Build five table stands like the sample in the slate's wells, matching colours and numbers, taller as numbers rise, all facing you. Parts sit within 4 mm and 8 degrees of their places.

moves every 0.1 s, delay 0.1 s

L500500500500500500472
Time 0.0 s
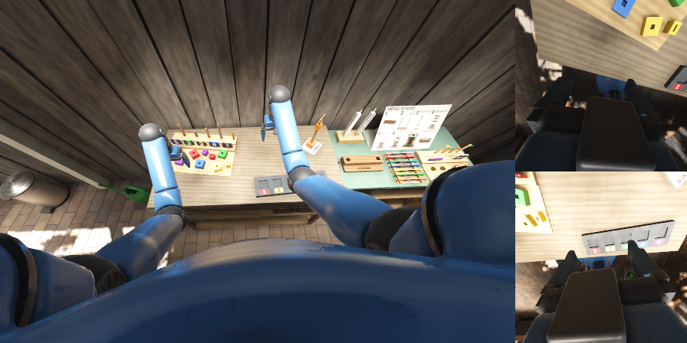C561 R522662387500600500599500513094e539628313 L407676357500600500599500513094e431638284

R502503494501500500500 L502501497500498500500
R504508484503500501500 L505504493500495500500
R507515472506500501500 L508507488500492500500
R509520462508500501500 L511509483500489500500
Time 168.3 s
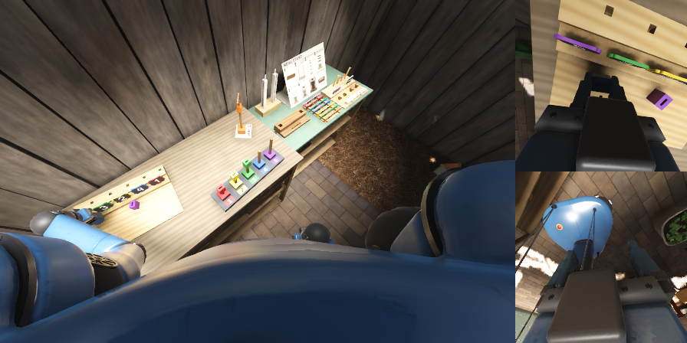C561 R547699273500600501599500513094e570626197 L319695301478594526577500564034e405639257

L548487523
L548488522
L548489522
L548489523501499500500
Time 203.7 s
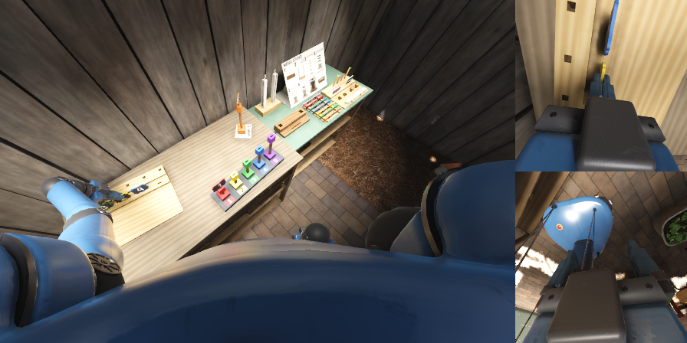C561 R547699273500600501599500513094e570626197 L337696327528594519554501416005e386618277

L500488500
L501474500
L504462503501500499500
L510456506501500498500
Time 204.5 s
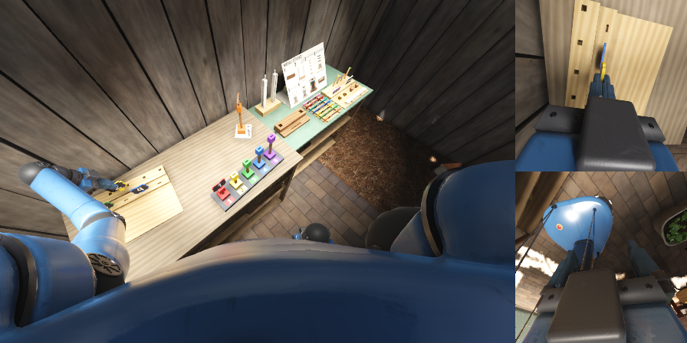C561 R547699273500600501599500513094e570626197 L346672333533592523555501416005e392624276

L546497529506498491500
L548502526506498492500
L550502524505498493500
L550500521504498494500
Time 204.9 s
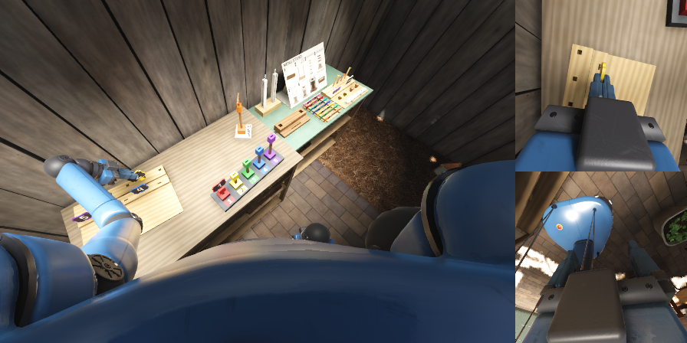C561 R547699273500600501599500513094e570626197 L367671344543585531557500418005e401630276

L551498518504498495500
L552496516503498496500
L552493514502498497500
L551491511502498498500
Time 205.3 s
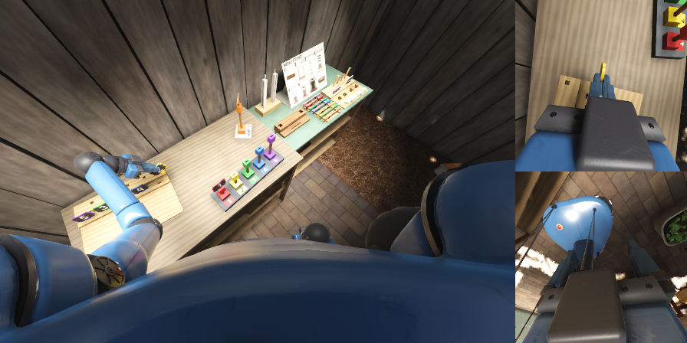C561 R547699273500600501599500513094e570626197 L389670352547580536560500420005e414637274

L551491508501498499500
L551490506
L551489504500498500500
L551489503
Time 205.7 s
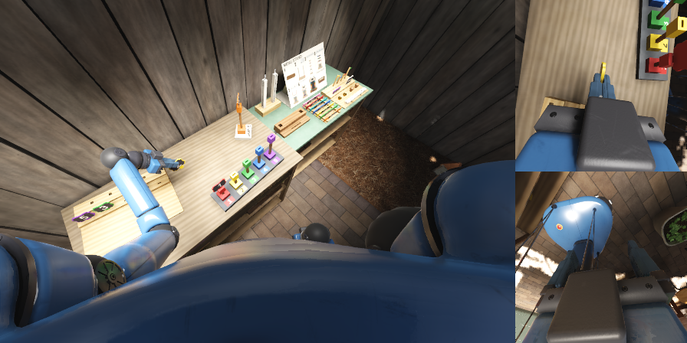C561 R547699273500600501599500513094e570626197 L412666355547580538562501422005e425643270

L551490501499498501500
L551490499498498502500
L551491497497498503500
L551491496496498504500
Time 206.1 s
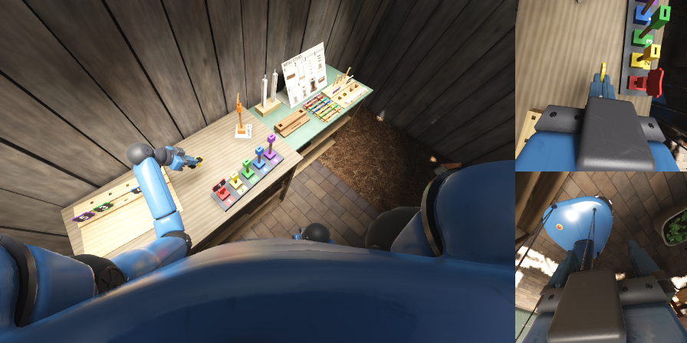C561 R547699273500600501599500513094e570626197 L435661355543582538565501424005e435646265

L551491494495498505500
L550493491494498506500
L549495489493498507500
L547496489492499507500
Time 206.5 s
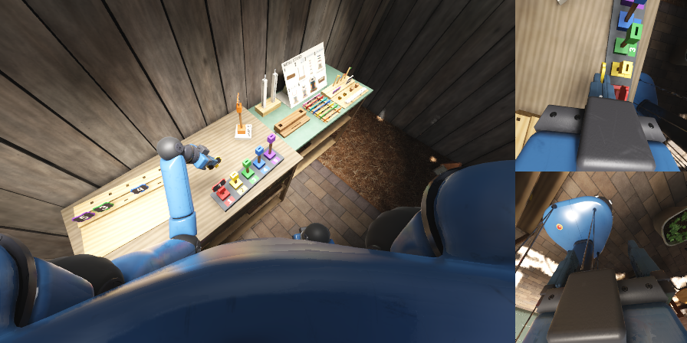C561 R547699273500600501599500513094e570626197 L457658352534588533568501426005e443647264

L541500489493499506500
L533506490494499505500
L520510493496499504500
L509511497
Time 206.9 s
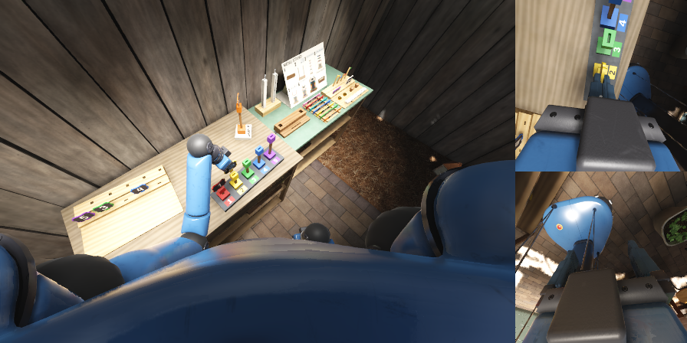C561 R547699273500600501599500513094e570626197 L474659347525594524569500428005e448646266

L503507499
hold
L499500500
hold
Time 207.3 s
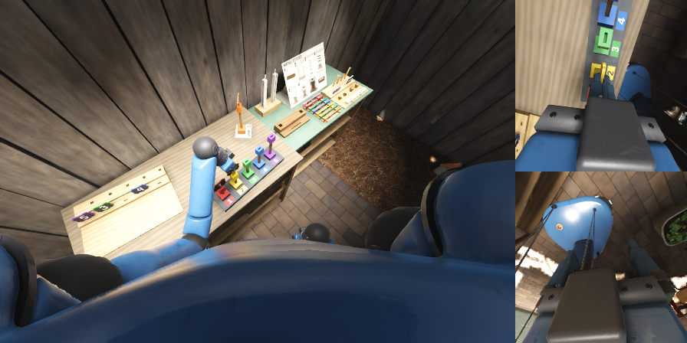C561 R547699273500600501599500513094e570626197 L475662346524594524569501428005e449647265

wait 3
L500501500
L499503501500499500500
L498504501
L499504500
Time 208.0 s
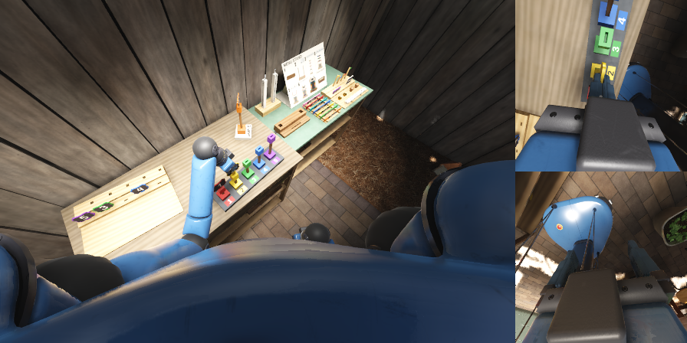C561 R547699273500600501599500513094e570626197 L475662347524594524570501428005e449647264

L500505500
L500505500
L500505500
L500506500
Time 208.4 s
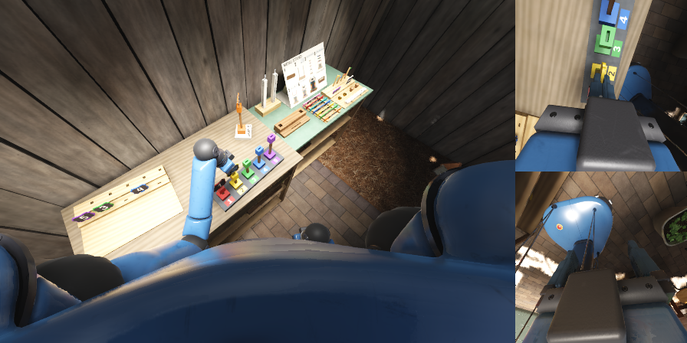C561 R547699273500600501599500513094e570626197 L475665347524594524570501428005e449647263

L500506500
L500505500
L500505500
hold
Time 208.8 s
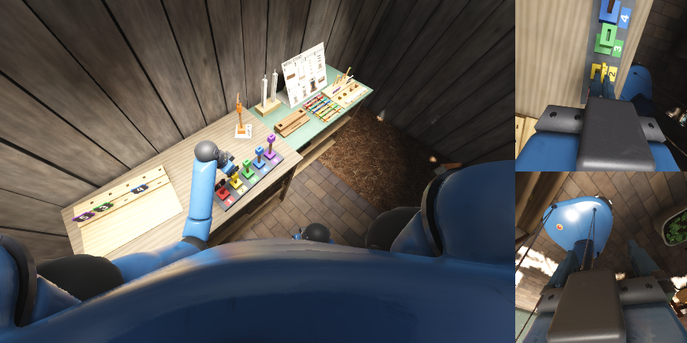C561 R547699273500600501599500513094e570626197 L475667347524594524570501428005e449647262

hold
L500500499499500500513
hold
hold
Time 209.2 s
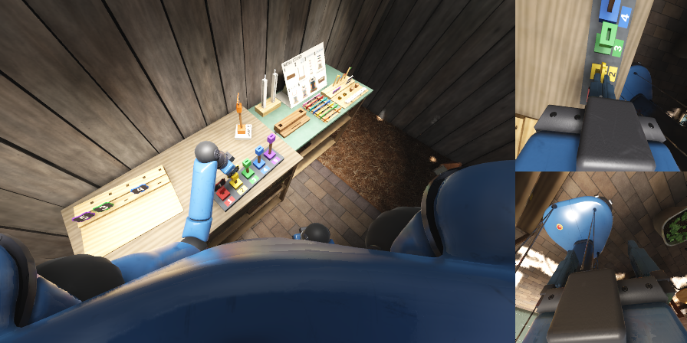C561 R547699273500600501599500513094e570626197 L475668347524594523570500428005e449647262

hold
hold
L500500500
hold
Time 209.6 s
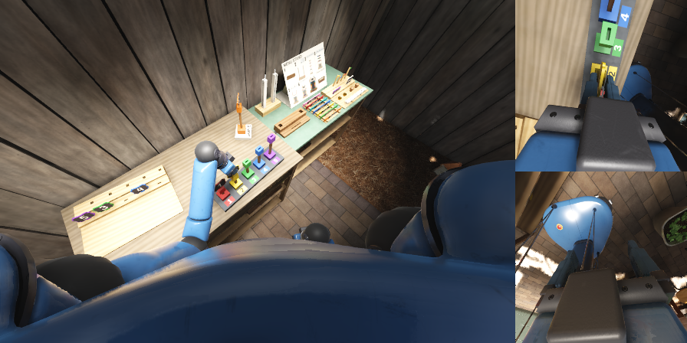C561 R547699273500600501599500513094e570626197 L475668347524594523570500428018e449647262

hold
L500490500
L499480500500500500504
L495479502501500499500
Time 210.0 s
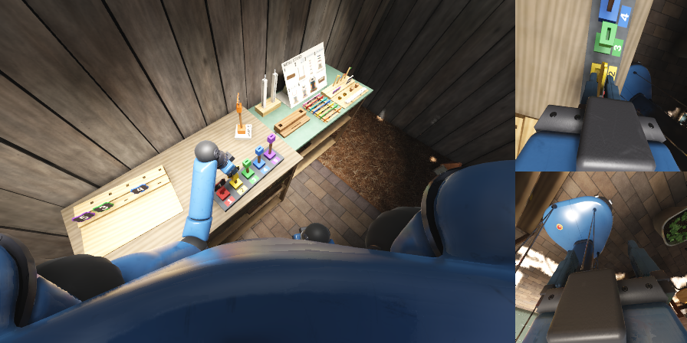C561 R547699273500600501599500513094e570626197 L475666347524594523570500428018e449647263

L489483505502500498500
L476487508503501497500
L464490511503502496500
L456491513504502495500
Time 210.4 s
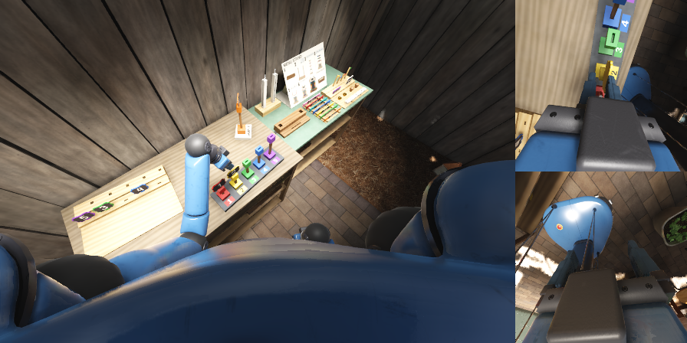C561 R547699273500600501599500513094e569626197 L469659349526593526569500428022e447646266

L453492513505502495500
L451495511505502496500
L451498509504502497500
L450501507503502497500
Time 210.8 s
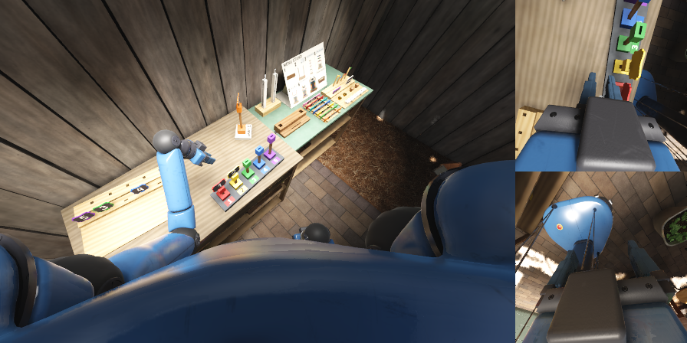C561 R547699273500600501599500513094e570626197 L449655354534589531567500426022e441645269

L450504505502501498500
L449506503501501499500
L449509500501502500500
L450510498500502501500
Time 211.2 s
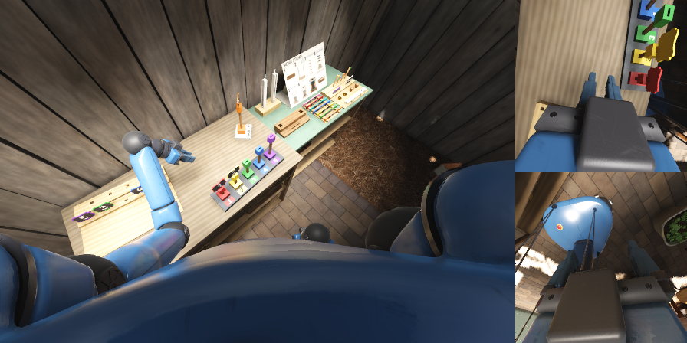C561 R547699273500600501599500513094e570626197 L426657357539586532565500424022e432643273

L450512496
L450513495499501502500
L451514493499502502500
L452515491498502503500
